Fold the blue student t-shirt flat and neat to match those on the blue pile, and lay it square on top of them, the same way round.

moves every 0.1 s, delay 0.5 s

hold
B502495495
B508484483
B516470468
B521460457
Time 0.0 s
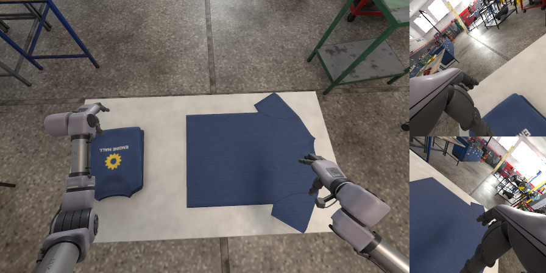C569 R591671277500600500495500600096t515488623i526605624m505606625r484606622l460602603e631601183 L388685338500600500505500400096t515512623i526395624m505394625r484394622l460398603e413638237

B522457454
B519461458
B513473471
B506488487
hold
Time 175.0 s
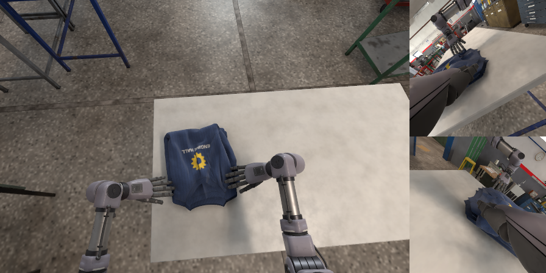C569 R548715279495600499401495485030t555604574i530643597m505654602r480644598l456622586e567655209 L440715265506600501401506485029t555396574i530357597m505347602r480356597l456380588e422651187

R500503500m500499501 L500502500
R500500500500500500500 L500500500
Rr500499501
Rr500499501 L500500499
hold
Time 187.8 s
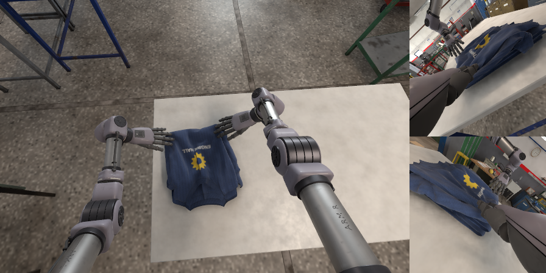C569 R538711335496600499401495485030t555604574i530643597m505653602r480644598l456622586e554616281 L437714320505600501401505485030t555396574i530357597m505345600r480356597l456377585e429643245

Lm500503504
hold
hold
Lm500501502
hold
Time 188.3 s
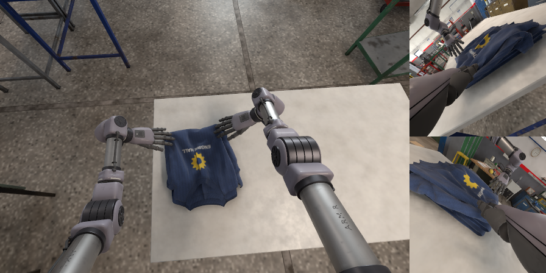C569 R538711335496600499401495485030t555604574i530643597m505653602r480644598l456622586e554616281 L437714320505600501401505485030t555396574i530357597m505345599r480356597l456377585e429643245

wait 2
R500499500e500489508
Re500483513 Lm500501501
Re500487511
R500501500e500494506 Lm500501501
R500501500 Lm500501501
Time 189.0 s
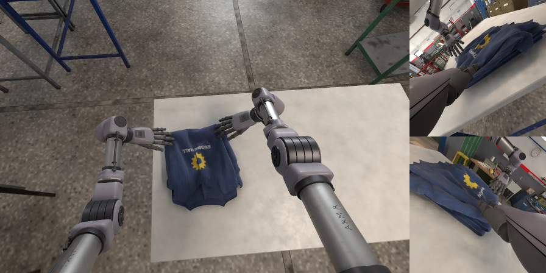C569 R538711335496600499401495485030t555604574i530643597m505653602r480644598l456622586e554616281 L437714320505600501401505485029t555396574i530357597m505346602r480356597l456377585e429643245

hold
hold
hold
hold
R500501500
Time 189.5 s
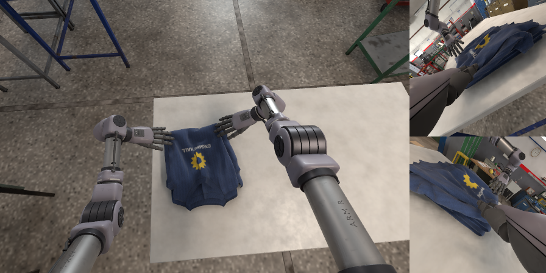C569 R537707337496600499401495483030t555604574i530643597m505653602r480644598l456622586e555606287 L437709321505600501401505484029t555396574i530357597m505347602r480356597l456377585e430642245

R500503500 L500501500m500501500
R500504499
R500504500 L500501500
R500504501 L500501500
R500504500 L500502500m500500501
R500504499 Lr500500501
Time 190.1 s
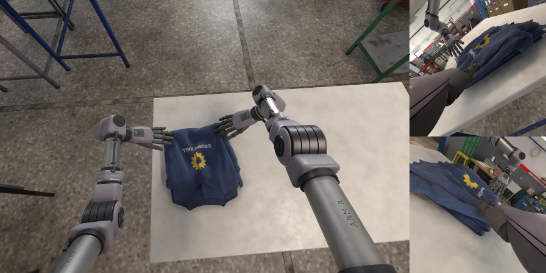C569 R537706338496600499401496483030t555604574i530643597m505653602r480644598l456622586e555607286 L437709321505600501401505484029t555396574i530357597m505347602r480356597l456377585e430641245

R500504499 L500501500
Lr500500501
L500502499i500500501
R501501500
Rm500499501
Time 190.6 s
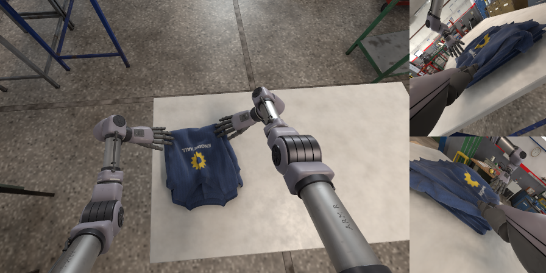C569 R537708338496600499401495483030t555604574i530643597m505654602r480644598l456622586e555614282 L437709321505600501401505484029t555396574i530357597m505347601r480355597l456377585e430641245

Ri500499501
hold
Rm500499502
Lr500501500
Rm500498502
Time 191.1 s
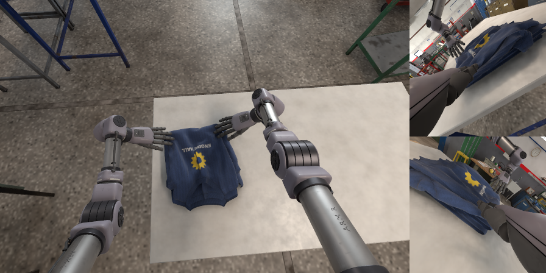C569 R537709337495600499401495484030t555604574i530643596m505654601r480644598l456622586e555616281 L437710321505600501401505484029t555396574i530357597m505346602r480355597l456377585e430641245

Rm500499500
Rm500499500
Rm500498501
Rm500498502
Rm500498503 Li500501500
hold
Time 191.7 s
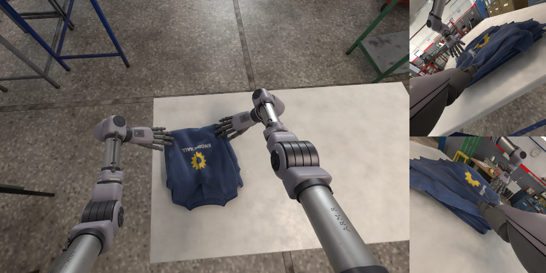C569 R537709337495600499401495484030t555604574i530643597m505654601r480644598l456622586e555616281 L437710321505600501401505484029t555396574i530357597m505346602r480355597l456377585e430641245

Lr500501501
Li500500499
Lm500501501
hold
Lr500500501
Li500500501
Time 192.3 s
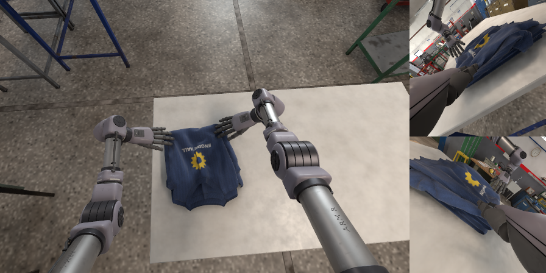C569 R537709337495600499401495484029t555604574i530643597m505653602r480644598l456622586e555616281 L437710321505600501401505484029t555396574i530357597m505346602r480355597l456377585e430641245

Lr500501502
hold
Li500500501m500501502
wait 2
Li500501501m500500499
hold
Lm500499498r500501500
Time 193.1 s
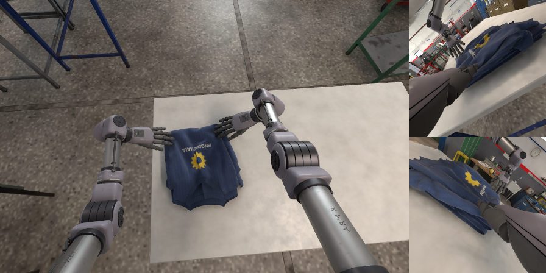C569 R537709337495600499401495484029t555604574i530643597m505653602r480644598l456622586e555616281 L437710321505600501401505484029t555396574i530357597m505346602r480355598l456377585e430641245

Lm500499498
Lm500499498
Lm500499498
Lm500498496
Li500500499m500497494
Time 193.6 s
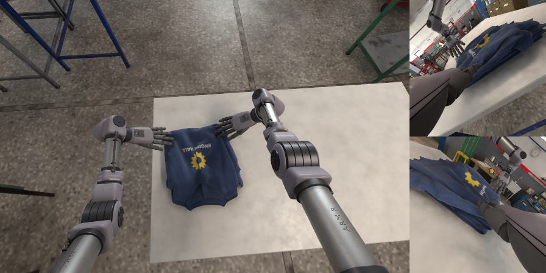C569 R537709337495600499401495484029t555604574i530643597m505653602r480644598l456622586e555616281 L437709321505600501401506484028t555396574i530357598m505348604r480356598l456377585e430641245

Lm500496493r500499500
Lm500496492
Li500499500m500495490r500500501
Lm500495490
Lm500501502
Li500501500m500504508r500500499
Li500501501m500507510
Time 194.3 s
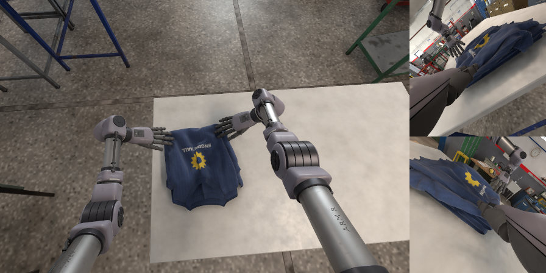C569 R537709337495600499401495484029t555604574i530643597m505653602r480644598l456622586e555616281 L437710320505600501401505484030t555396574i530357596m505344599r480354597l456377585e430641245

Lm500504505r500501500
R501502499
R502503498e500508495 Li500501500
R503503497 Li500501500m500501502r500501501
R503503497i500501500
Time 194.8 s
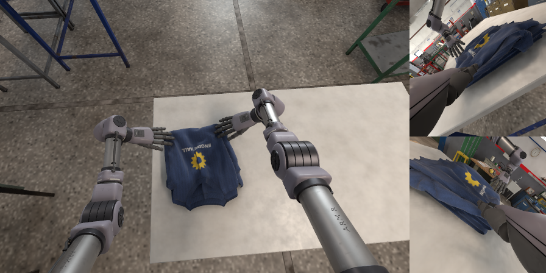C569 R537709337495600499401495484029t555604574i530643597m505653602r480644598l456622586e555616281 L437710321505600501401505484030t555396574i530356597m505345600r480355597l456377585e430641245

R503503497
R503502497
R504502497i500499501m500497503 Lr500500501
R504502497
R504502498i500499500 Li500500501m500502502
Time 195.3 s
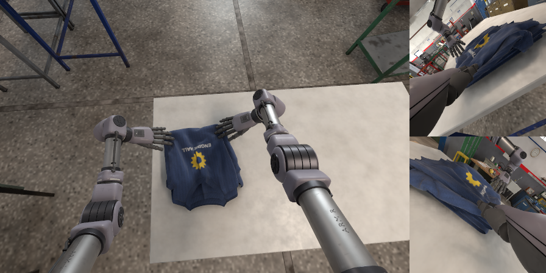C569 R538710337495600498401495484030t555604574i530643597m505654601r480645598l456622586e556619279 L437709321505600501401505484029t555396574i530357597m505346601r480356597l456377585e430641245

R504502497m500496504
R505501497 Lr500501501
R505501497m500496505
R505502498
R505502498m500496505
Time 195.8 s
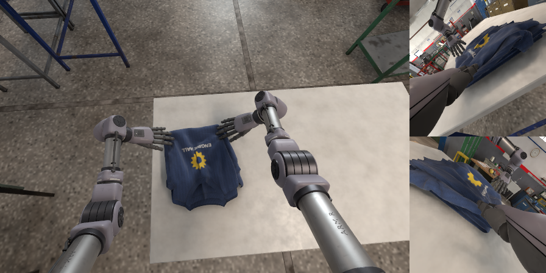C569 R540710336495600499401495484030t555604574i530643597m505654600r480645598l456622586e557622276 L437709321505600501401505484029t555396574i530357597m505346602r480355598l456377585e430641245

R506501498
R506501498m500495506
R504501498
R502501499
Rm500494506
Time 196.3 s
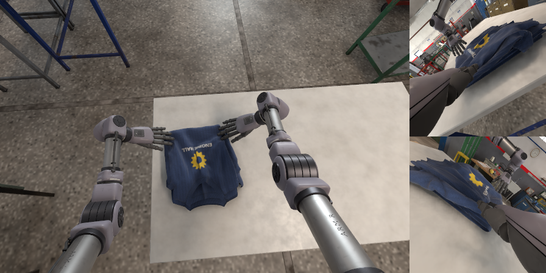C569 R542710335495600499401495484030t555604574i530643596m505654601r480645598l456622586e558624275 L437709321505600501401505484029t555396574i530357597m505347602r480356598l456377585e430641245

hold
Li500500499r500500499
hold
hold
Rm500494506
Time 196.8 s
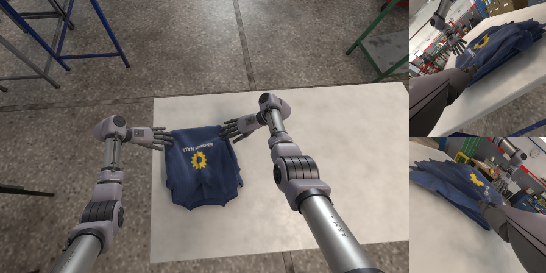C569 R543710335495600499401494484030t555604574i530643596m505654601r480645598l456622586e559625274 L437709321505600501401505484029t555396574i530357597m505347602r480356598l456377585e430641245

Lr500500501
hold
Li500500501
Rm500495506
L501501500i500500501
L502501500
L503501500
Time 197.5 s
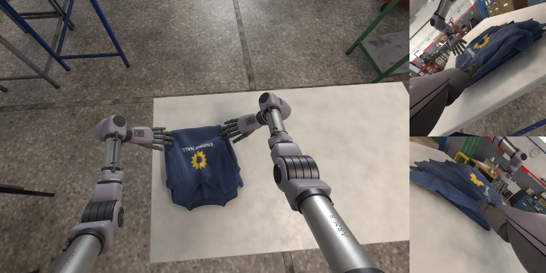C569 R543710335495600499401494484029t555604574i530643596m505653602r480645598l456622586e559625274 L437709321505600501401505484029t555396574i530357596m505347602r480355597l456377585e430641245

L503501500r500501501
Rm500494506 L504501501
L504501501
L503501500
L503501500
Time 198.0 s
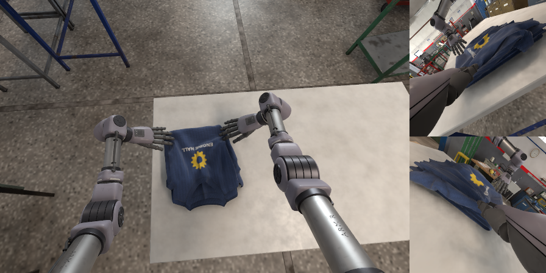C569 R543710335495600499401494484030t555604574i530643596m505654602r480645598l456622586e559625274 L437709321505600501401505484029t555396574i530357597m505347602r480355597l456377585e431641245

R502501499 L503501500
R503501499 L504501500
R504502499 L504501500r500500499
R504502499m500495506 L503501500m500500501
R504502500 L502501500
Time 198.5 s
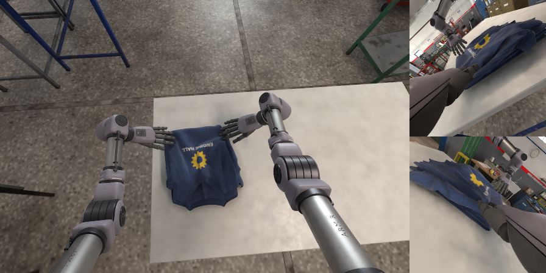C569 R543710335494600499401494484029t555604574i530643596m505653602r480645598l456622586e559625274 L439709321505600501401505484029t555396574i530357597m505347602r480356598l456377585e432641246

Lm500501501r500499500
R503501500 Lm500500499
R504501499 Lr500500501
R504502499 Lm500501500
R504502499 Li500500499m500502502
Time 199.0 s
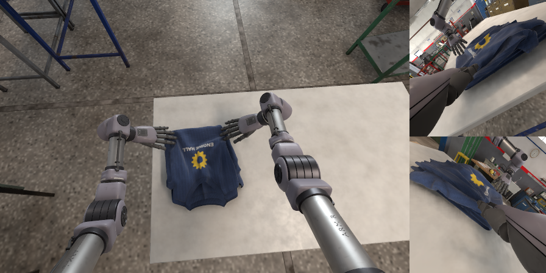C569 R544710335494600499402494484030t555604574i530643596m505654602r480645598l456622586e560624275 L440710322505600501401505484029t555396574i530357597m505346602r480356597l456377585e432641246

R504502499m500493507
R504502499 Lr500501500
hold
Lm500501502
Li500500501
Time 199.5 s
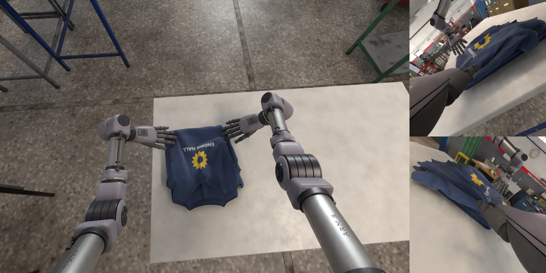C569 R545710335494600499402494484030t555604574i530643596m505654601r480645598l456622586e560623275 L440710322505600501401505484029t555396574i530357597m505346601r480355597l456377585e433641246

hold
hold
hold
Lr500500501
hold
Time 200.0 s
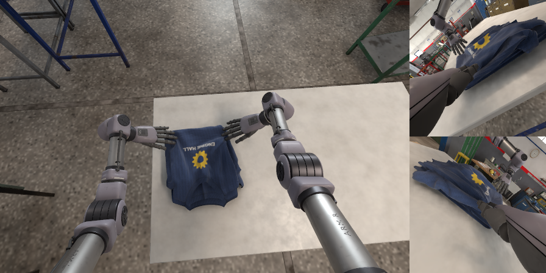C569 R546710335494600499402494484029t555604574i530643596m505653602r480645598l456622586e560623275 L440710322505600501401505484029t555396574i530356596m505346602r480355597l456377585e433641246

Lm500502502
hold
hold
Li500501499
hold
hold
